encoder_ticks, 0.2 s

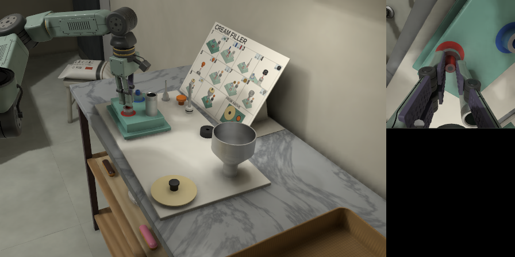R joints -66 104 69 120 68 99 9, 612 17 115, 2 -1 -100, 92 39 1, 14. Torso joints 585. Camera 79 -909 664, 56 64 -53, 77 -64 5
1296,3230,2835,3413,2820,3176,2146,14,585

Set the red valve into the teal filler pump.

1295,3221,2850,3423,2834,3166,2145,8,585
